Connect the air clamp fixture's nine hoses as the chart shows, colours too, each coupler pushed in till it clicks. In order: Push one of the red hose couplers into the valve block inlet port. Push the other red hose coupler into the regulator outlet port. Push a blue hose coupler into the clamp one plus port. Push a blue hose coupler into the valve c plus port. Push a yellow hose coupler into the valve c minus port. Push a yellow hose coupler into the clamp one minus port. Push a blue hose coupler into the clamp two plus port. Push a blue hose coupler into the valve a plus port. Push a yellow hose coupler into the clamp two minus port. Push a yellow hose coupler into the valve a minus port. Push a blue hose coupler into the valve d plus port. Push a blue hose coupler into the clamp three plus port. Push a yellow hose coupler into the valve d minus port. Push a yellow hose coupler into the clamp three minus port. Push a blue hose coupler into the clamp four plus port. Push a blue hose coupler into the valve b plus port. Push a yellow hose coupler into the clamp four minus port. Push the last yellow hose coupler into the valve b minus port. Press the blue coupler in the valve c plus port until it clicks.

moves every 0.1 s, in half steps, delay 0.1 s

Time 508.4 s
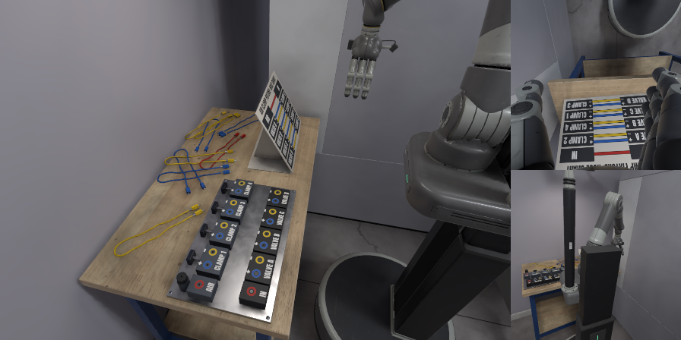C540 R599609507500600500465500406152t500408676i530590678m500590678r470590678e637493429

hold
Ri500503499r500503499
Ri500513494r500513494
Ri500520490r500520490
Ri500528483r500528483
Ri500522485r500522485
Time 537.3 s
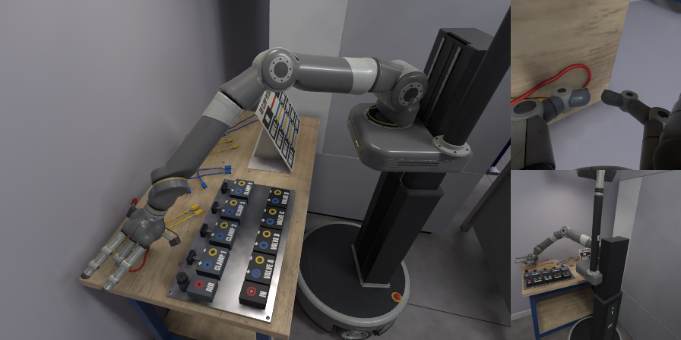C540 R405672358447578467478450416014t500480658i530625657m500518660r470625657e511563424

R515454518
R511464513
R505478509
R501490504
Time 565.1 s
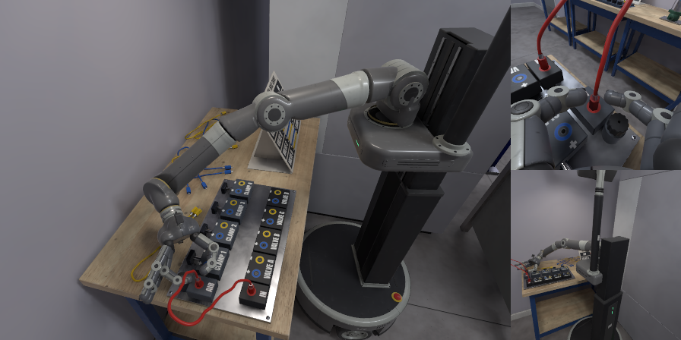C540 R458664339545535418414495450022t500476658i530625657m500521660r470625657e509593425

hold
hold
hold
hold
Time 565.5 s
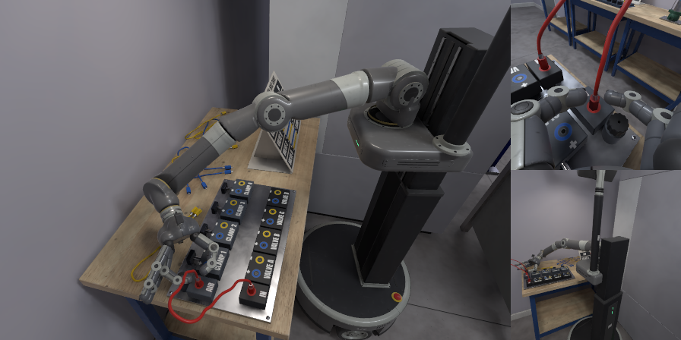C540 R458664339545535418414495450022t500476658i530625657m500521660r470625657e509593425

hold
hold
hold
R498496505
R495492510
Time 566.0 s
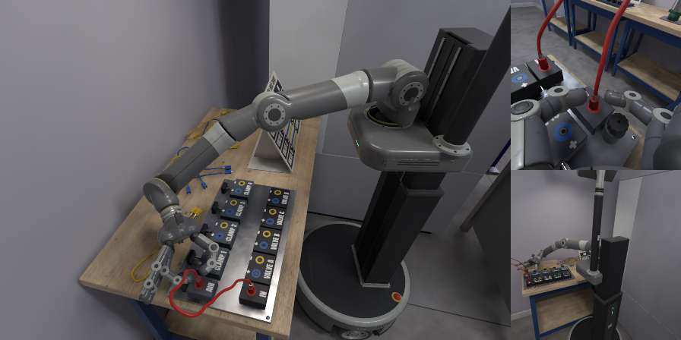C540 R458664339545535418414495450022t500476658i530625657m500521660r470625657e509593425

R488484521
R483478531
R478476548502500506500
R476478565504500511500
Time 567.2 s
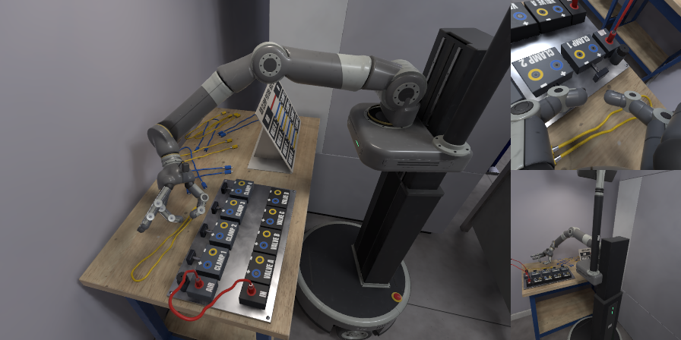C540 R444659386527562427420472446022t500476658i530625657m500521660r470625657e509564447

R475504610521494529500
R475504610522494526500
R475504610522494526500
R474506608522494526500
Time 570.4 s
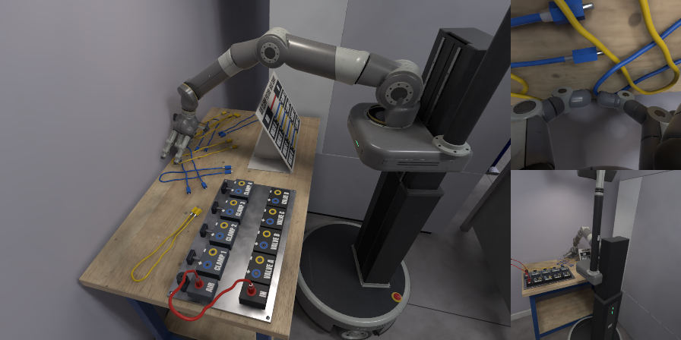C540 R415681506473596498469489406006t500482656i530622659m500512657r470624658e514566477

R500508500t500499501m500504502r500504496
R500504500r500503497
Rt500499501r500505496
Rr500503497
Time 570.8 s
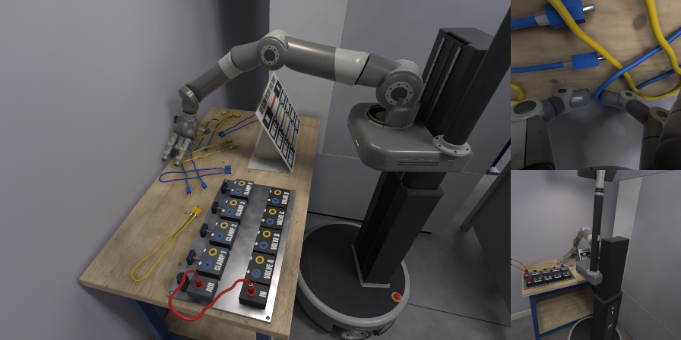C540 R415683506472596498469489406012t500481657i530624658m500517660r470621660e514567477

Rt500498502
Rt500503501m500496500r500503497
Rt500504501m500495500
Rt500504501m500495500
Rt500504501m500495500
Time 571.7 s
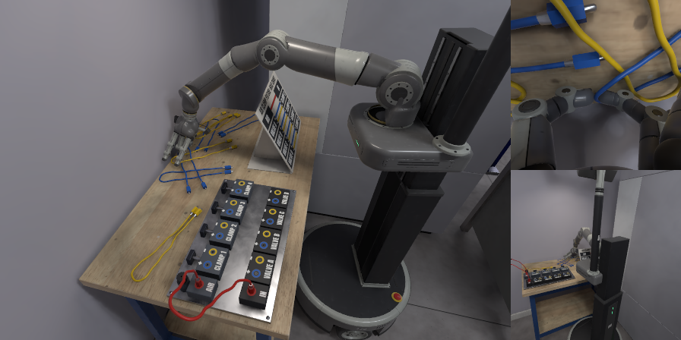C540 R415683506472596498469489406003t500486658i530624658m500512662r470621661e514567477

Rt500512493i500495504m500478486r500499501
Rt500517490i500492507m500472480r500495504
Ri500492507m500474482r500493505
Rt500514492i500492506r500492506
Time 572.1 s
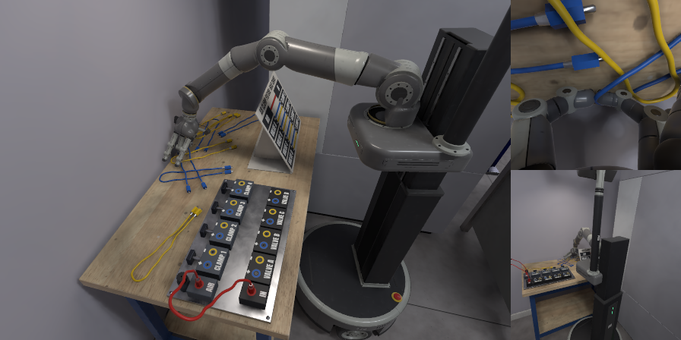C540 R415684506473596498469489406000t500487656i530620662m500509659r470618663e514567477

Rt500511495i500491507m500479487r500492505
Rt500508497i500491506m500484491r500492505
Rt500507497i500494504m500486492r500492505
Rt500509495m500482489r500492505
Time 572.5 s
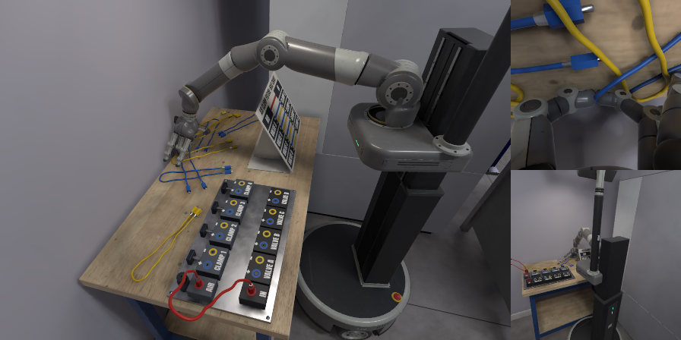C540 R415683506472596498469489406000t500488656i530612668m500509659r470608670e514567477

Rt500511494i500495503m500480487r500493504
R501496502t500513493m500477485r500496502
R502486499t500514492m500475483
R504472499t500515491i500494504m500474481r500499500
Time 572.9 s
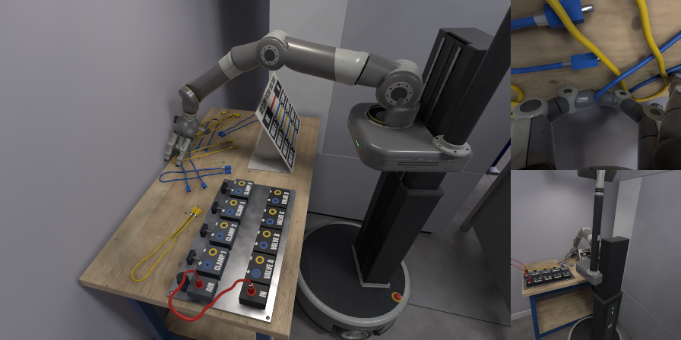C540 R415683506472596497469488406000t500488656i530610668m500509660r470600674e514567478

R504456494t500513492i500494503m500476483r500498501
R506440492t500510495i500494503m500481488r500496502
R509430489t500507497i500495503m500486492r500494502
R512426485i500495503r500497501e514438478
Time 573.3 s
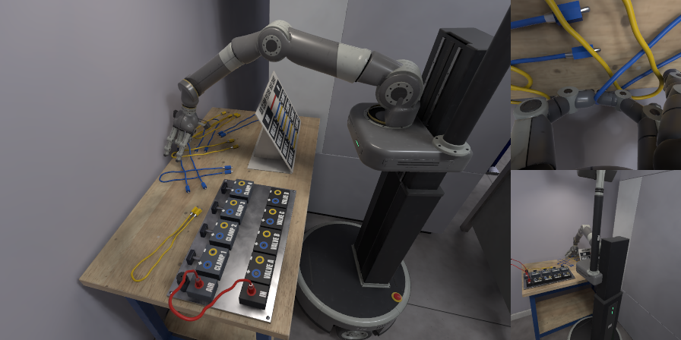C540 R416674505472596498469489406000t500488656i530602673m500509660r470598676e516558476

R513426483i500497501r500498500
R512428475501500496500t500509495i500500499m500483489
R514430466500498494500t500511494i500501499m500480487
R516430454499498492500t500512493i500498501m500478485r500501500
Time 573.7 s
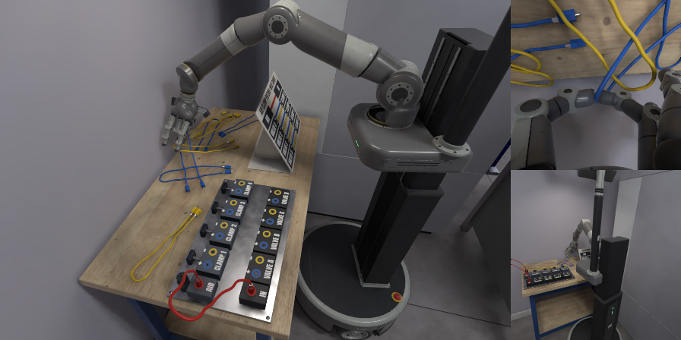C540 R419658501473596498469490406000t500488657i530598675m500509660r470593677e519545472

R518430449499498492500t500514492i500496502m500476483
R520430447499496490500t500515491i500497501m500473481
R520432447499496490500
R518432447501498489500i500499500
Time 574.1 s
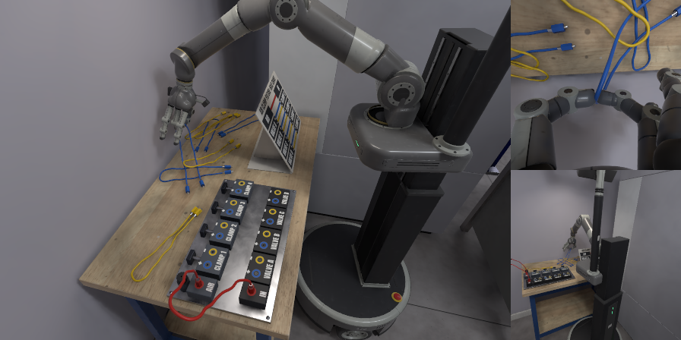C540 R422644491477597498470491405000t500489656i530596676m500509660r470594676e524533465

R520434447501498489500
R519440445499496492500
R518446447497496492500
R518452449497498492500
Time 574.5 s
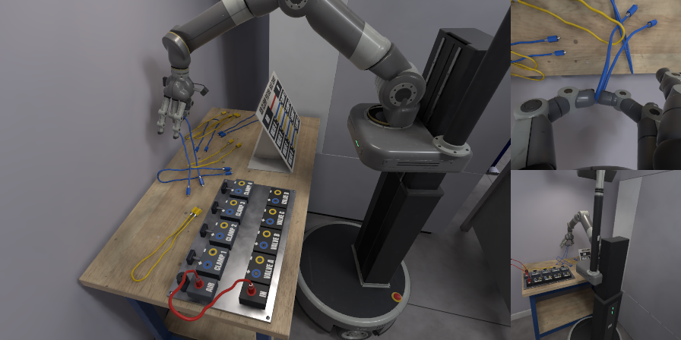C540 R427628478483599497472493404000t500489656i530594676m500509660r470594677e528524458

R518458449500498494500
R518458449501498496500
R518458449498498494500t500514492m500476483
R520458453498498494500t500512493i500499500m500478485r500499500
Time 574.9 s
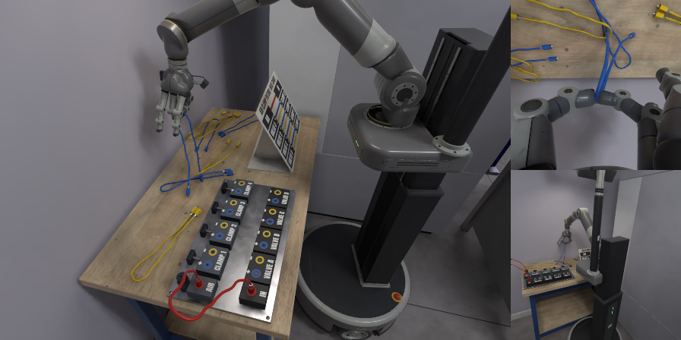C540 R431618467487599497473493404000t500489656i530594676m500509660r470594677e533518452

R517460452498498494500m500477485
R518460454499498496500m500478485
R517458458499498496500t500511494m500480487
R512458468t500507496i500498501m500485491r500498501
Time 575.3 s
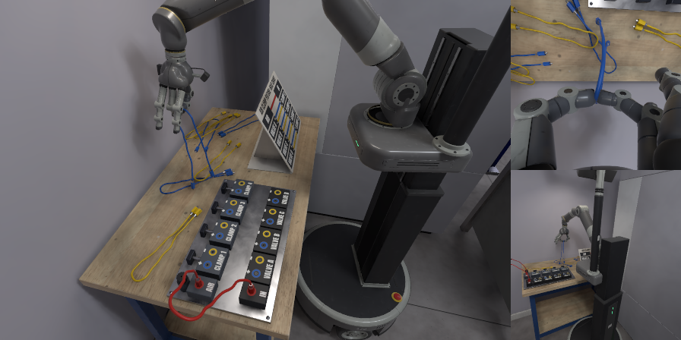C540 R436609456490599495474493404000t500489656i530593676m500509660r470593677e537513448

R509460478t500507497i500499501m500486492r500499500
R507460483
R506460485t500507497i500501500m500487492r500501500
R504460488r500502500
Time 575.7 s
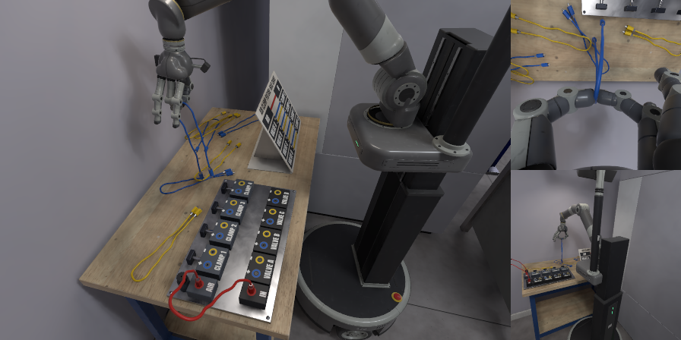C540 R438600450491599495475493404000t500488657i530592677m500509660r470592677e541510446

R505460490i500502499
R505462490
R504466488
R503474490r500500499
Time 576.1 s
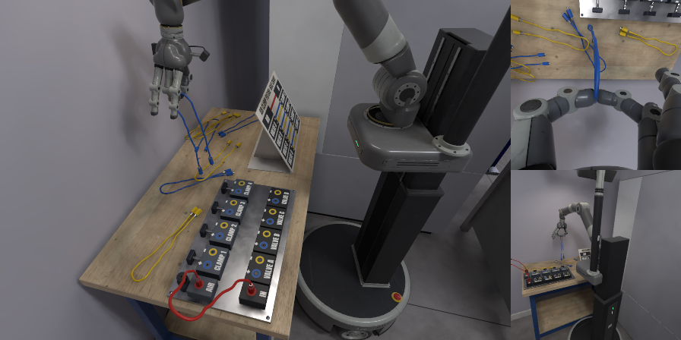C540 R439591448491599495475493404000t500488657i530594677m500509660r470594677e543508445

R501484496
hold
R500498500r500501500
hold
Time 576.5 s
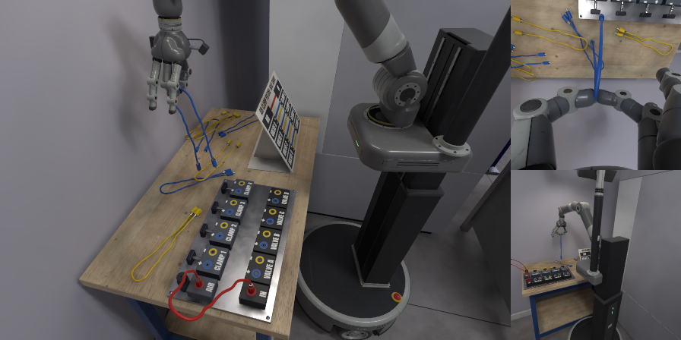C540 R439587446491599495475493404000t500488657i530594676m500509660r470594676e543508444

hold
hold
hold
hold
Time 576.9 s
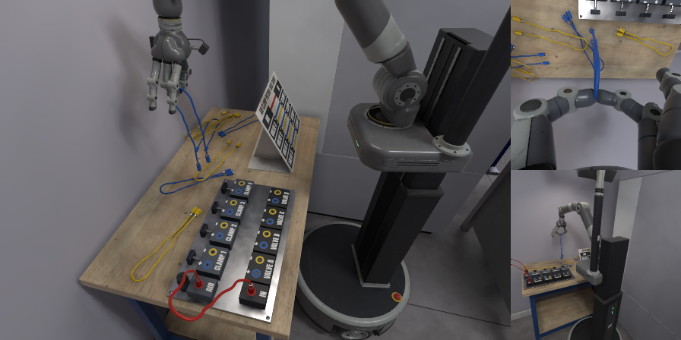C540 R439587446491600495475493404000t500488657i530594676m500509660r470595676e543508444

hold
hold
hold
hold
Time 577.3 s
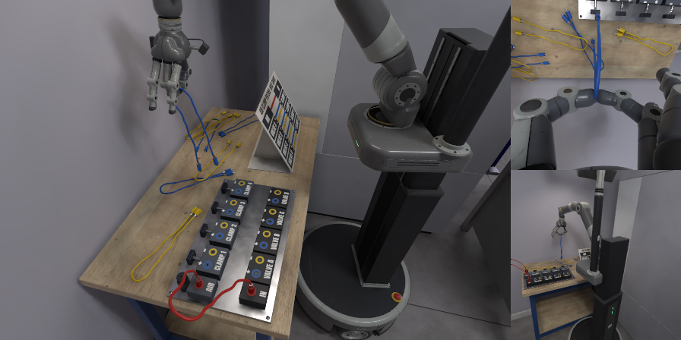C540 R439587446491600495475493404000t500488657i530594676m500509660r470594676e543508444

hold
hold
hold
hold
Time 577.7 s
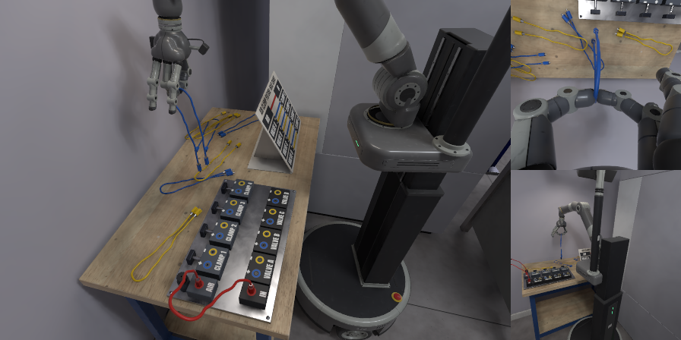C540 R439587446491600495475493404000t500488657i530594676m500509660r470594676e543508444

hold
hold
hold
hold
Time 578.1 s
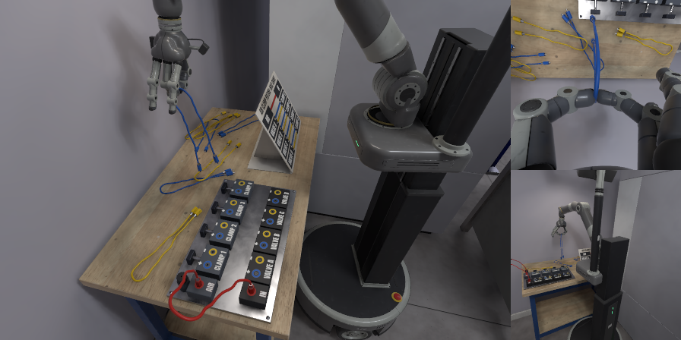C540 R439587446491600495475493404000t500488657i530594676m500509660r470594676e543508444

hold
hold
hold
hold
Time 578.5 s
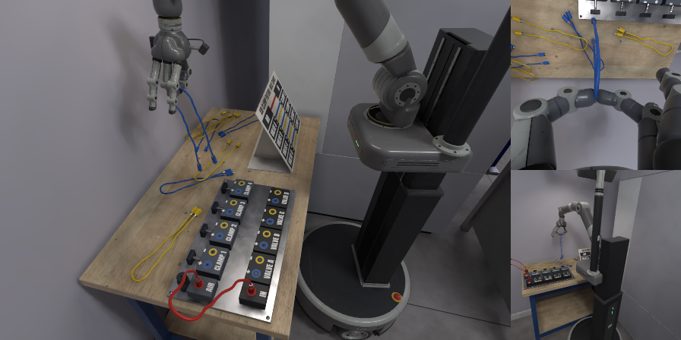C540 R439587446491600495475493404000t500488657i530594676m500509660r470594676e543508444

hold
hold
hold
hold
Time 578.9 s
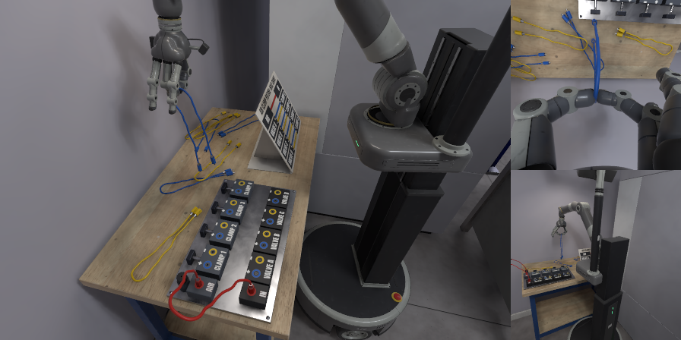C540 R439587446491600495475493404000t500488657i530594676m500509660r470594676e543508444

hold
hold
hold
hold
R494506489498498501500
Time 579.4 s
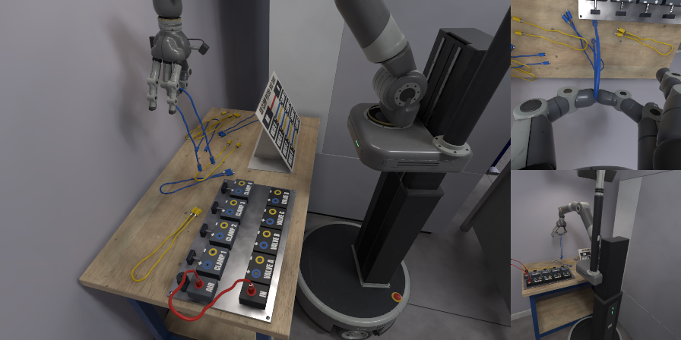C540 R439587446491600495475493404000t500488657i530594676m500509660r470594676e543508444

R486514477
R476522468496500501500
R470528457494500502500e475520483
R466532450495500504500
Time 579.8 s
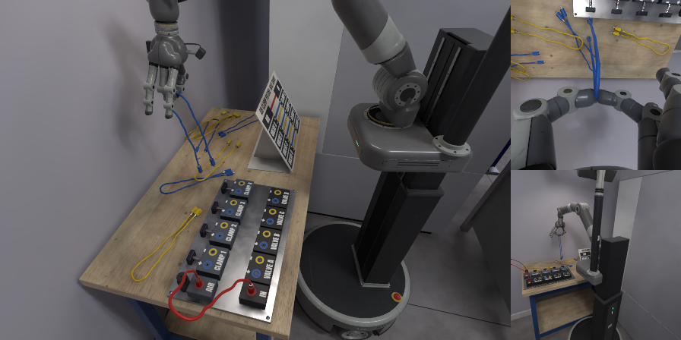C540 R436590442491599493475491404000t500488657i530594676m500510660r470594676e541510443

R463538443495500504500t500508496m500485491
R462542439493500504500
R464546438491502505500t500509495m500482489
R468548437492502507500t500511494m500480487
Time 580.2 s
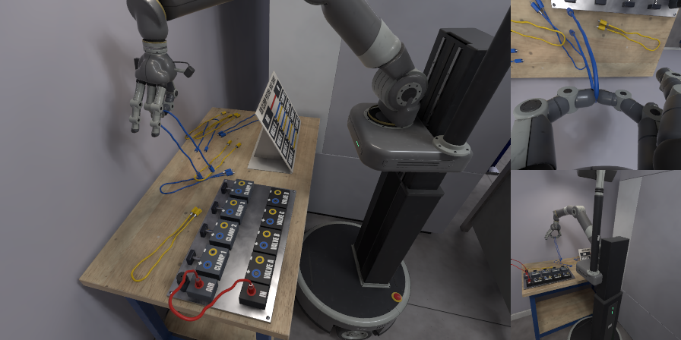C540 R428598430489599489475487404000t500488657i530594676m500510660r470594676e534516439

R471550434490500508500t500513493m500478485
R472552431490500508500t500514492m500475483
R471554434490500508500t500515490m500473480
R473556435490500508500
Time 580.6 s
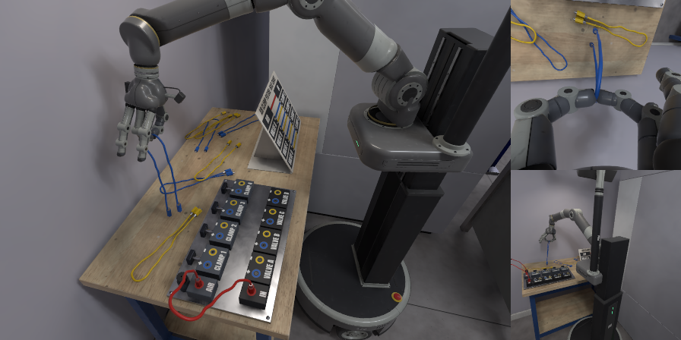C540 R421610415485597483475479405000t500489657i530594676m500509660r470594676e528523436

R475558434490502508500
R476558436488502508500t500515491m500474481
R478562438489502510500
R480564441489502510500
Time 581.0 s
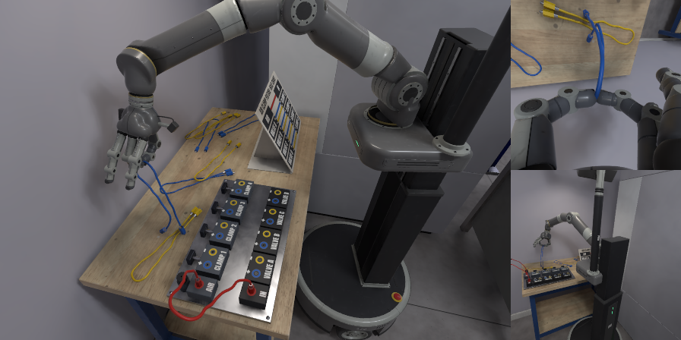C540 R416621402481595477475472407000t500489656i530594676m500509660r470594676e523531432

R482566441488500508500
R482568441488500508500
R482568443486502509500
R483566445488502508500
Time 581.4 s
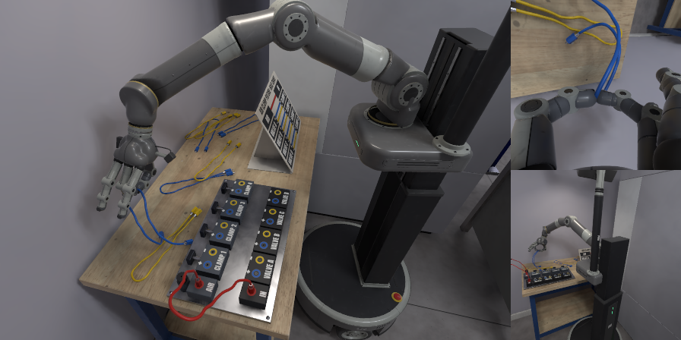C540 R411637387475591468477462410000t500489656i530594676m500509660r470594676e519539430

R484566446487502506500
R486568448487500506500
R487570451489500506500
R489566455490502508500
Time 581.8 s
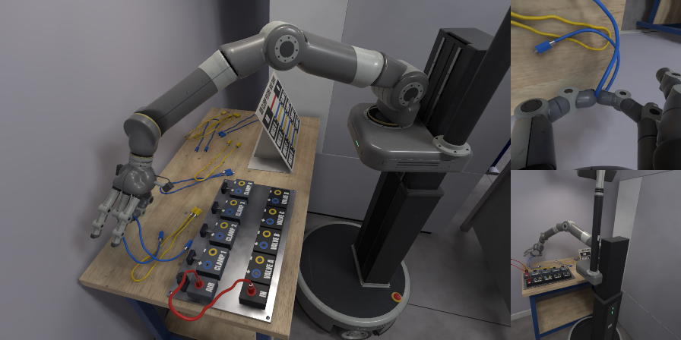C540 R407652374471587460477454414000t500489656i530594676m500509660r470594676e514551428

R489562457492502507500
R490560463491502505500
R491554467491500505500
R492546475
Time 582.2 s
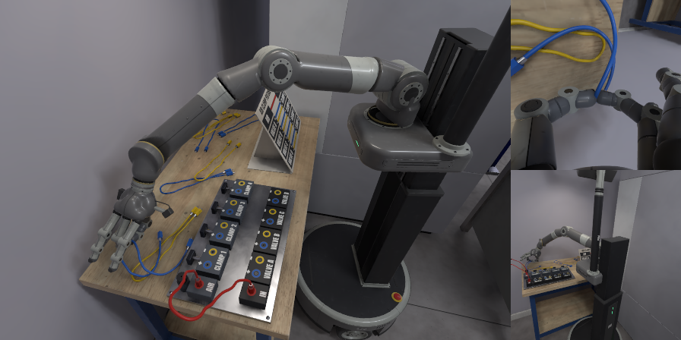C540 R405666364468583455478447418000t500489656i530594676m500509660r470594676e510564425

R496534482497502503500
R498524488497502503500
R499514492t500513492i500499500m500475483
R499506498499500503500t500510495i500497501m500480488r500497501
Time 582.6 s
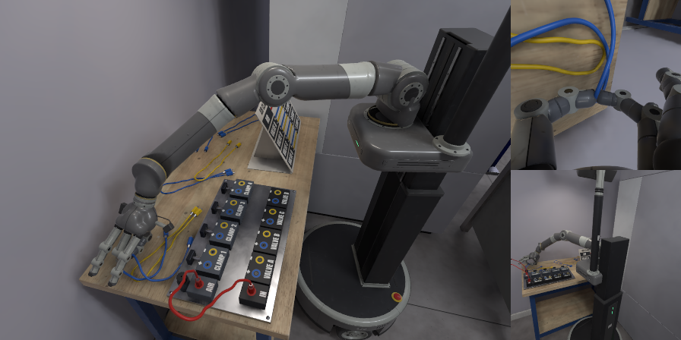C540 R404674360466581453479445419000t500489656i530594676m500509660r470594676e509573424

Rt500507497i500495502m500485492r500495502
Rt500506498i500498501m500487493r500497501
Rt500506497i500501500r500501500
R500500500
